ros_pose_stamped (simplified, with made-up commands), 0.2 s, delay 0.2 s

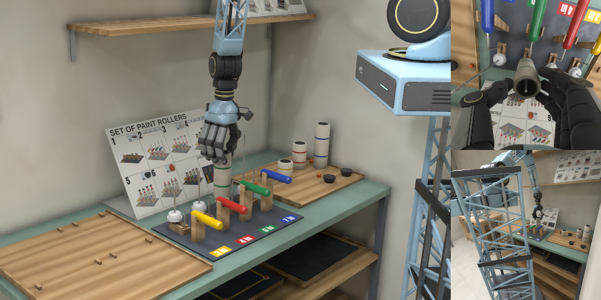R 507 -369 197, 1 0 -100, 60 80 1, 51, tips 0 -36 176, 30 32 178, 0 38 178, -30 32 178. Base. Camera 507 1262 750, 0 -95 -32, -100 0 1
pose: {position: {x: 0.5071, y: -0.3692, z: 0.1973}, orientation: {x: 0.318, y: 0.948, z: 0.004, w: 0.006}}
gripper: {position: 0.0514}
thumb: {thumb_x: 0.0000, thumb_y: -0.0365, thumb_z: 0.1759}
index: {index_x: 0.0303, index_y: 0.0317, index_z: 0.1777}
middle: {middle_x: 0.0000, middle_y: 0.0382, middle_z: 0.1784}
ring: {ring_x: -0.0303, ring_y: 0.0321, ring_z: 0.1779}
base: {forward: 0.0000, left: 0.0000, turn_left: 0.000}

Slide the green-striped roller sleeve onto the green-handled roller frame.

pose: {position: {x: 0.5072, y: -0.3693, z: 0.1913}, orientation: {x: 0.318, y: 0.948, z: 0.005, w: 0.007}}
gripper: {position: 0.0362}
thumb: {thumb_x: 0.0000, thumb_y: -0.0326, thumb_z: 0.1751}
index: {index_x: 0.0303, index_y: 0.0315, index_z: 0.1777}
middle: {middle_x: 0.0000, middle_y: 0.0329, middle_z: 0.1774}
ring: {ring_x: -0.0303, ring_y: 0.0326, ring_z: 0.1779}
